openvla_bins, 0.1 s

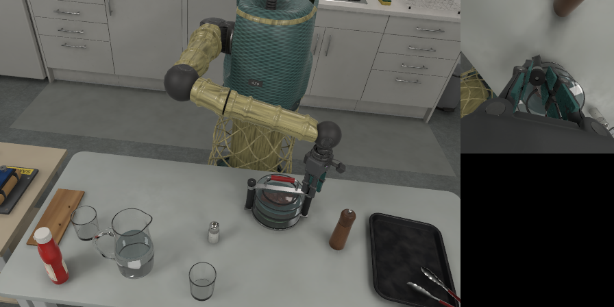R 284 118 1318, -7 76 64, -68 44 -59, 27. Base. Camera 1071, 7 -76 -65

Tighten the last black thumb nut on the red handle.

128 128 128 125 158 154 0 128 128 128
